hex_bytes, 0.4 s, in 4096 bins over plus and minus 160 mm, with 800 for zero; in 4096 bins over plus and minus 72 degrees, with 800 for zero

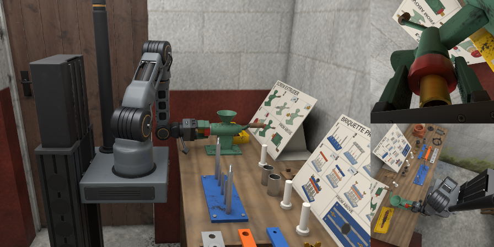R 95 462 1270, 100 0 7, -3 86 52, 59. Base. Camera 1366, 0 32 95, 100 -1 0

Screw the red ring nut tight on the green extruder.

7FE8068077FD7F5DA3798800800800
